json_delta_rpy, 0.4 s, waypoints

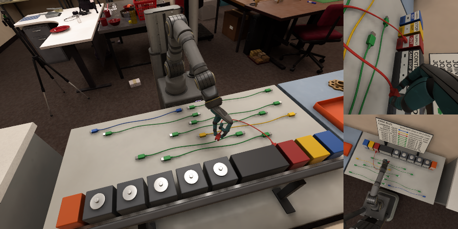R 569 54 86, 36 -35 -87, 68 73 -1, 6, tips 13 26 104, 14 50 106, 6 37 53. Base. Camera 900 -168 611, -68 9 -72, 23 97 -9

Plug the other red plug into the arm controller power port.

{"arm": {"position": {"x": 46.4, "y": 47.5, "z": -18.5}, "rotation": {"roll": 0.4, "pitch": -0.4, "yaw": 34.3}, "grip": 0.00, "thumb": {"thumb_x": 1.0, "thumb_y": 11.0, "thumb_z": -3.1}, "index": {"index_x": 1.5, "index_y": -10.7, "index_z": -3.5}, "middle": {"middle_x": 0.0, "middle_y": 0.0, "middle_z": -0.1}}, "base": {"forward": 0.2, "left": 0.0, "turn_left": 0.0}}
